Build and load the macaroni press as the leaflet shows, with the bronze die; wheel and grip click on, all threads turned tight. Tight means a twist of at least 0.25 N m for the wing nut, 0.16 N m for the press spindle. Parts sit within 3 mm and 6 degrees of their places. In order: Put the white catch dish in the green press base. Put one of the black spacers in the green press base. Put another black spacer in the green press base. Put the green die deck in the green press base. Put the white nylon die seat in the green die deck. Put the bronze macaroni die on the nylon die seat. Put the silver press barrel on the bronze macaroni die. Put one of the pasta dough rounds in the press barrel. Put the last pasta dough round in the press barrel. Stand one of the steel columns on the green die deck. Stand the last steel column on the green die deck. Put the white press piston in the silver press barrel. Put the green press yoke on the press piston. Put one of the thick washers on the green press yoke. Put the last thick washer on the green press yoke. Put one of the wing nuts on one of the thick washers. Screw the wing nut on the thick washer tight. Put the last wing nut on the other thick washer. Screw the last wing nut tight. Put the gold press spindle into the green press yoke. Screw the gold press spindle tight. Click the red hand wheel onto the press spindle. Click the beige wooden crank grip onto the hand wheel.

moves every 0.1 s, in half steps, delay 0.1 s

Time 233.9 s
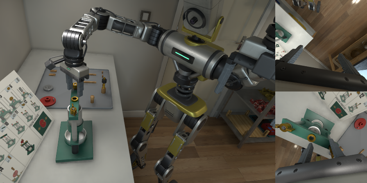C534 R457618403499600500419500558051e466563473 L569553326500600500569500428110e627524360

R496500545500480500500
R516500554500478500500
R529500553500478500500
R534500542501480499500e498494541
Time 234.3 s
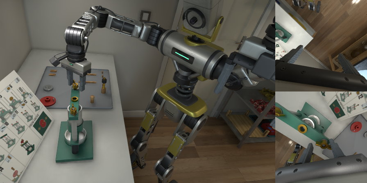C534 R458618412499600500411500545052e464564483 L568553326500600500569500428110e627524360

R536500523501480499500
R541500505500480500500
R540502492500480500500
R533500482500480500500
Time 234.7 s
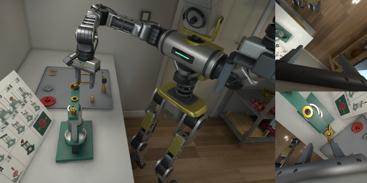C534 R466618416499600500405500531052e464563489 L568553326500600500569500428110e627524360

R520500469501480499500
R507500455501478499500
R493500452500478500500
R484500460499478499500
